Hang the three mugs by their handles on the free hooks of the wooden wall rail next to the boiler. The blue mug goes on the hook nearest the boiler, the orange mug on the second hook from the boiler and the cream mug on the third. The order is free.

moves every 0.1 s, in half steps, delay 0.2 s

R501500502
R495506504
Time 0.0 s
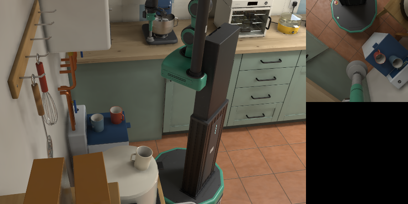C537 R502708678501600501442501418040e559601639

R487516504499502498500
R475534506501504497500
R461554504508504498500
R451572503513506500500
R441584500517510507500
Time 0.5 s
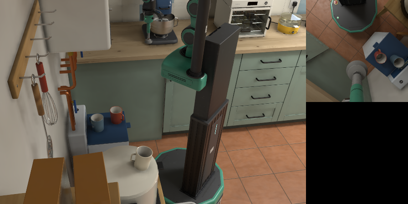C537 R496715678502600503441504420040e552602643

R441590498516514516500
R440592496513516523500
R442590497506518527500
R445588498502518533500
R450582501496518535500
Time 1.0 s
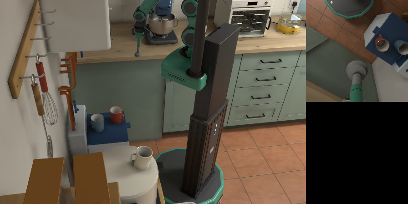C537 R482736677493599514432506427040e536606649

R454574500490518535500
R459562504485516532500
R467550508484514528500
R475542506481510525500
R474534510477510526500
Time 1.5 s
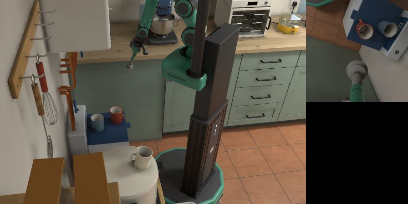C537 R469755677469594510423481439040e519616657

R476532510472508525500
R478528511467508523500
R483522512467506521500
R485518513466504517500
R488512514463502516500
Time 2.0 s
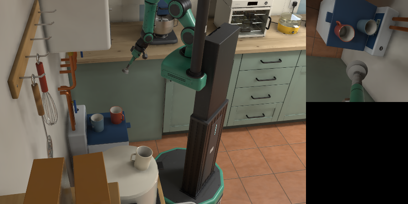C537 R462765679449585489426450455040e511629676

R490508514462500514500
R494506514462498512500
R496502514463496509500
R497500516463496508500
R496496514462494506500
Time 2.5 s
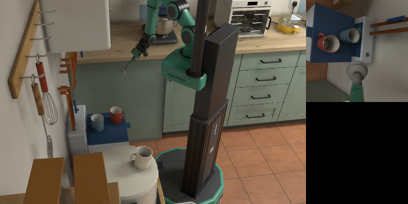C537 R459768683441571462432431475040e513642693

R498496515462494506500
R498494515462492506500
R500492515461492504500
R500492515463490501500
R500492513463490501500
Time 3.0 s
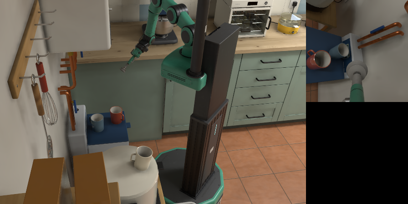C537 R458767687442552437436423497040e516659703

R499494511463490503500
R500498508465492503500
R499504503473494502500
R497508497484496501500
hold
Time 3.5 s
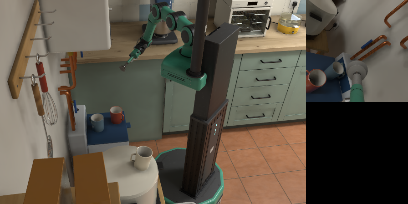C537 R458767690448529420435425515040e516679707

R501502497498500501500
hold
hold
R502498499
hold
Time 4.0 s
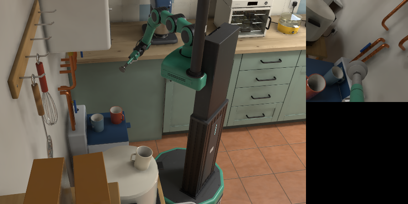C537 R458768689448527419435426517040e516683707

hold
R503496497
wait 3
R502500499
R502508499e500510500
R502520499e500522500
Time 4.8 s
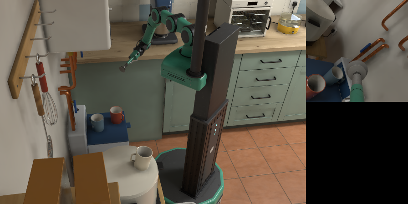C537 R458767689448527419435425517040e516682707

R502534499e500536500
R502546499e500548500
R502556499e500560500
R502554499e500556500
R503548501e500550500
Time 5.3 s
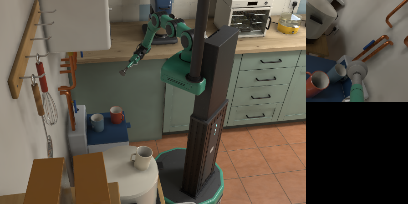C537 R458776689448527419435426517040e516689707

R502546499e500548500
R502542499e501544502
R502542499e500544500
R502542499e500544500
R502542499e500544500
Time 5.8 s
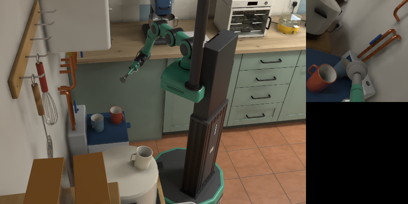C537 R458790689448527419435425517040e516705707

R502540499e500542500
R502534499e501536502
R502522499e500522500
hold
hold
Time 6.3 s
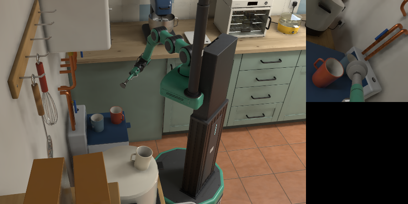C537 R458799689448527419435426517040e516714707

hold
hold
hold
hold
R502508499
R502522499e500524500
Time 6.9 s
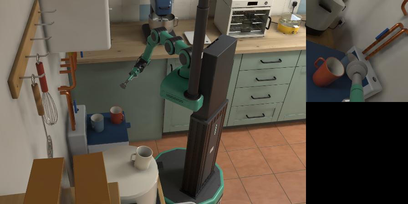C537 R458800689448527419435425517040e516715707

R502538499e500540500
R500550500e500552500
R500556500e500558500
R502554499e500556500
R502550499e500552500
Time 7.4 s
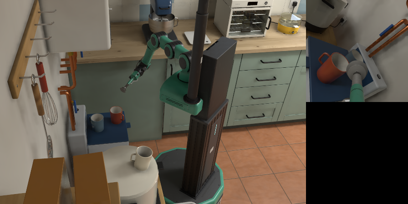C537 R458810689448527419435426517040e516726707

R502546499e500548500
R502544499e500546500
R502542499e500544500
R502538499e500540500
R502536499e500538500
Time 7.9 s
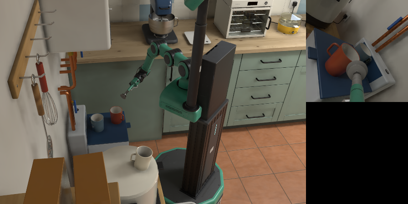C537 R458822689448527419435425517040e516736707

R502534499e500536500
R502532499e500534500
R500524500e501526502
R500514500e500514500
hold
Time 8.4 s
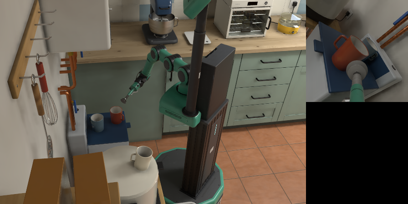C537 R458831689448527419435425517040e516745707

hold
hold
hold
R502508487498500501460
R502512472497498503500
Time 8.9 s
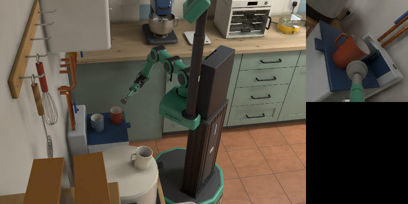C537 R458832689448527419435425517040e516747707

R503514457489498505500
R506512452484500509500
R501522456483502507500
R489528466488504508500
R483528474
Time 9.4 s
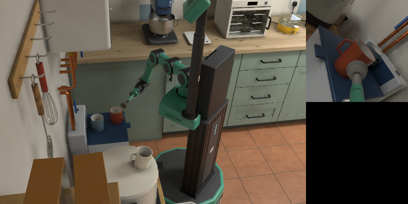C537 R458836679448516416439424524000e514754706

R485520478497502503500
R486510481
R490506482
R492502488
R494500487
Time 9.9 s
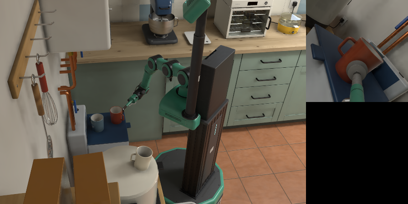C537 R454841674446512417441424527000e512761703

R495500489
R495500489
hold
R496502493
hold
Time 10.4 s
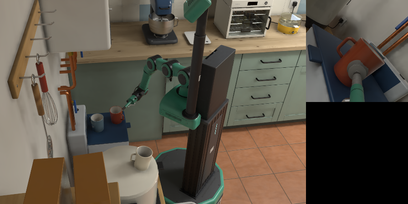C537 R453841672446511417442424528000e510761701

R499502496502500499500
hold
hold
R499492498e502488499
R499476498e502472499
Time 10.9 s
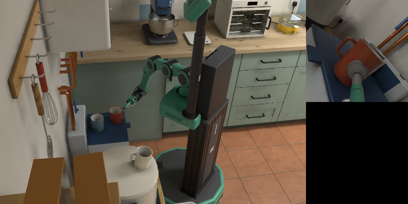C537 R452841671446510417442424528000e510761701

R499454498e500456500
R501446497e501450502
R501442497e501448502
R501450497e503456501
R499464498e502470499
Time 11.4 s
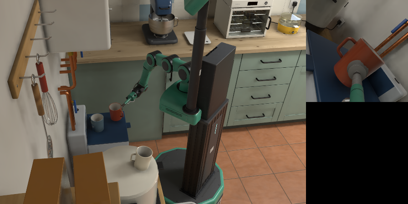C537 R452832671446512417441424527000e510753701

R501484497
hold
hold
hold
R499496498
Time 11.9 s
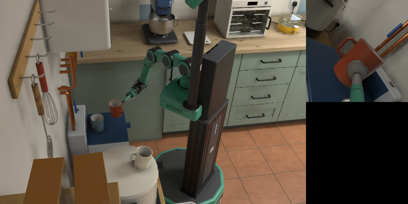C537 R452826671446512417441424527000e510746701

R499494498
R501486496
R501474491498502501500
R502458479499502498500
R499444465501502497500
R496434447501504496500
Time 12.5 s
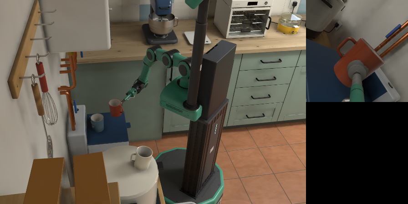C537 R452823670445511417441424529000e509740701

R494428433501504496500
R490426421501504496500
R486426414501506497500
R485430411497506497500
R483432411497506497500
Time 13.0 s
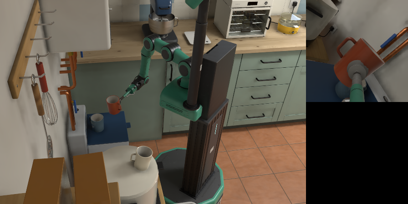C537 R451807657442515420440426530000e504720696

R481434412495506497500
R478434410495506497500
R476436409493508498500
R476436409493508498500
R476436411493508498500
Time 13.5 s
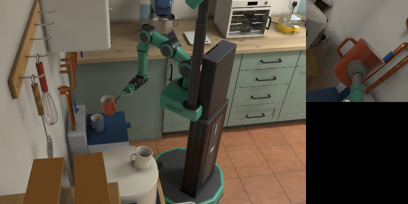C537 R446790634438515423439429536000e497701680

R474436412491508497500
R474436412491510497500
R474436412491510497500
R474434412489510497500
R473432414487510498500e522456416
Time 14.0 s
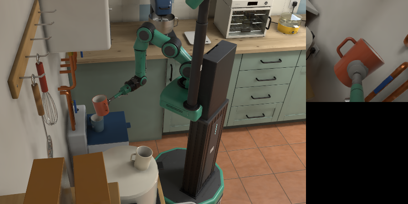C537 R439772608431512429441435547000e496684651

R473432414487510498500e529456420
R474432416487510498500
R474430416486512496500
R474426418484512497500
R475426420484512497500
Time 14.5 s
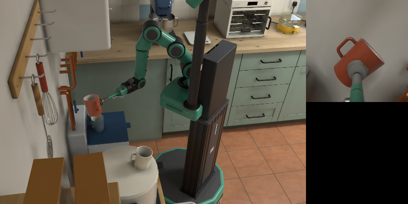C537 R433755585424506435444442560000e505672630

R476426422484512497500
R476422424482512495500
R479418425482512495500
R482418428482514495500
R484416429482514495500
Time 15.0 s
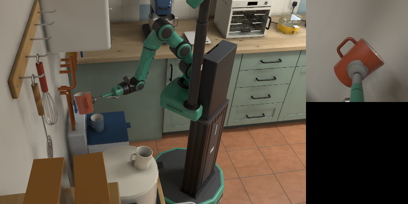C537 R428737567418501443449453572000e516666621

R487412433480512496500
R489408437479512494500
R492406442479512494500
R496402447479512494500
R500402452481512493500
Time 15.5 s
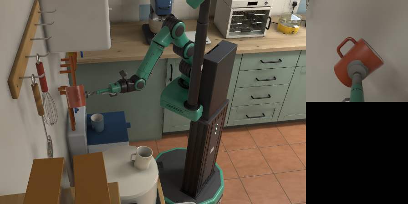C537 R425712547411497455458471586000e530660615

R503398457481512493500
R508398464481512493500
R512396471479510492500
R516392478481510491500
R519392486481510493500
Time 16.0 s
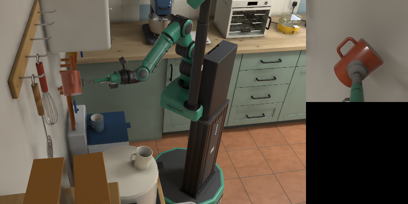C537 R427685536406496466467490594000e538657615

R521394493483508493500
R521396500485506492500
R520396504485506492500
R517402507487506493500
R509416508490504495500
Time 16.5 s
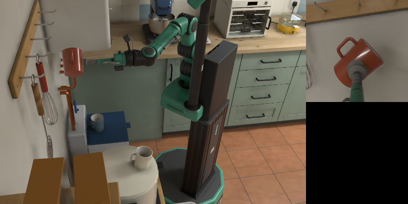C537 R434657533403498474474507596000e543655617

R499430509492502496500
R489452505495502497500
R486468502496502499500
R487486498
hold
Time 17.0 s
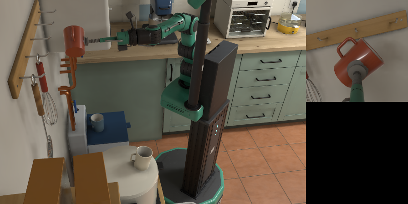C537 R436639536403501477478516596000e542656617

hold
hold
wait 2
R491502499
R489502499
hold
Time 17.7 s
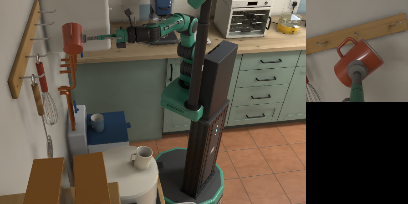C537 R435637535403501478478517596000e541656615

hold
hold
R484496503
R472488505
R459482509
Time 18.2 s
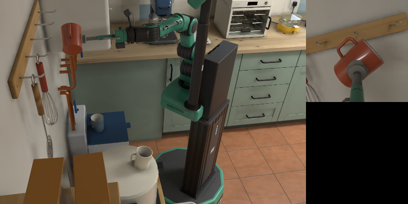C537 R433637536402501478478517596000e541657615

R455480510
R459482509500498500500
R466484506
R474488504
R477494501
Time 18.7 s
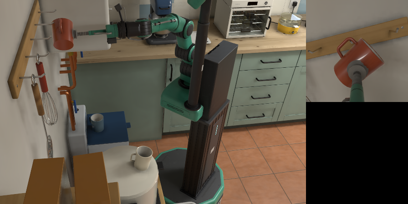C537 R425633538403501477478517596000e536659613

R480498498
R480500498
R480498498
R480498498
R482502495
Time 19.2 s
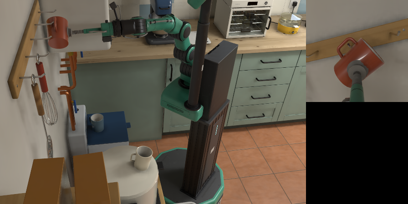C537 R420632538403501477478517596000e532661610

R484506495
R484506495
R484506495
R484506495
R484506495
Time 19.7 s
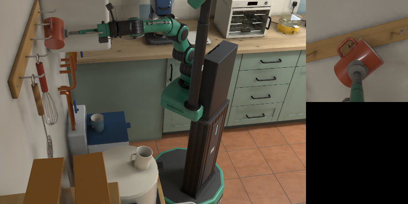C537 R417633537403501477478517596000e530663609

R484504497
R484506497
R486510496
R488510495
R492506496
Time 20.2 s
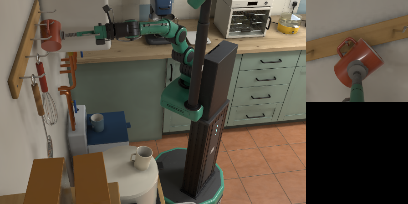C537 R414635536403501477478517596000e528664607

R495504497502500499500
hold
hold
R495506497500500500530
hold
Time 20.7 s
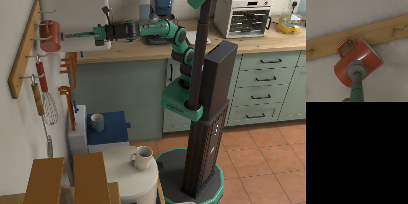C537 R413636536403501477478517596000e527665607

hold
hold
hold
hold
hold
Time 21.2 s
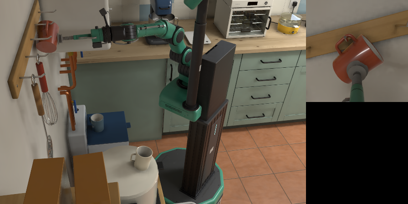C537 R412637535403501477478517596040e529664607

hold
R497502503
hold
hold
R504498505
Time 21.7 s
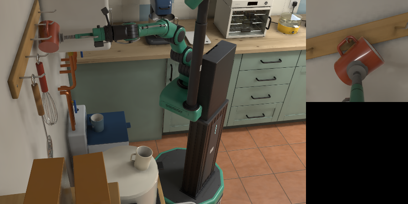C537 R413637535403501477478517596040e529664607

R505496509
hold
hold
R501500504
hold
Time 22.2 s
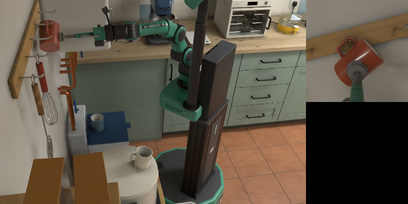C537 R413636536403501477478517596040e529663608

hold
R506498505
R517498507502500499500
R531500513
R548518519507500502500
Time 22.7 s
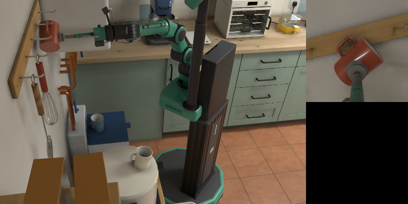C537 R414636536403501477478517596040e530663608

R554542525511500503500
R542572529518502505500
R526594530523502505500
R506608527525502507500
R495608531525502507500
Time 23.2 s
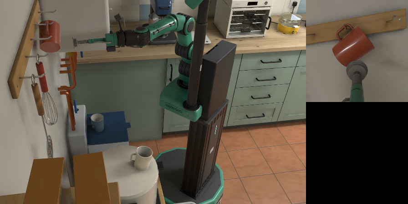C537 R425650541403500478478503597040e541655619

R489606533525500507500
R487604533525498507500
R486602536526496509500
R484602536526494509500
R485602538526494509500
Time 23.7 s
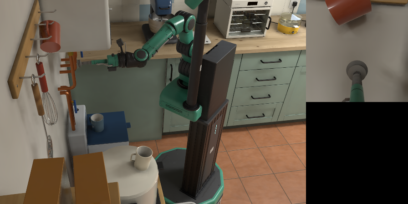C537 R423675548403499477477482596040e541655621

R486602542525492507500
R487600544525490507500
R488598548526488509500e466520498
R489598552526486509500e460524500
R491596553523486507500e455526504
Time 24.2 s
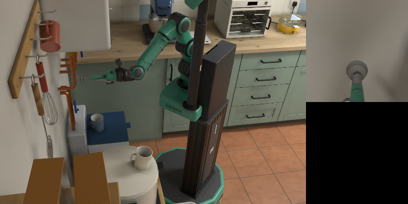C537 R419702558405498469473459587040e535657620

R493592557523484507500
R496590560523484505500
R499590565521482506500
R502588566521482506500
R503586570518482505500
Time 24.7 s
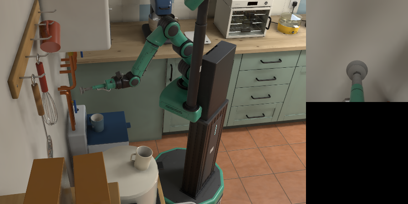C537 R417727572410500456465440572040e523663622

R504580572518482505500
R507578575518480503500
R508576579516480503500
R511572582513482502500
R514572584513482502500
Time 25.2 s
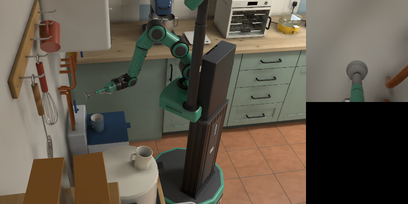C537 R418749591419505442457428554040e508672632

R514566586513482502500
R515566588513482500500
R517562587512482498500
R517560589510482499500
R518558591510482499500
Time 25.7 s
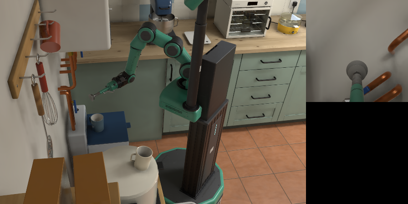C537 R421769615430512430449422537040e497687656

R518556593508484500500
R518552593508484498500
R518552593508484498500
R517552595508486498500
R517552595508486498500
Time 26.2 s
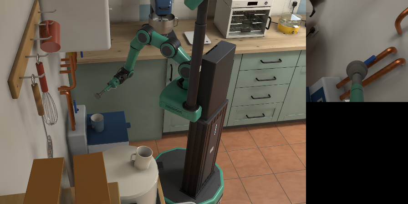C537 R425784640442518421444420523040e496701676

R515552594508486498500
R512554593508488498500
R511554582506490498500
R508550567506490498500
R502540541506492498500
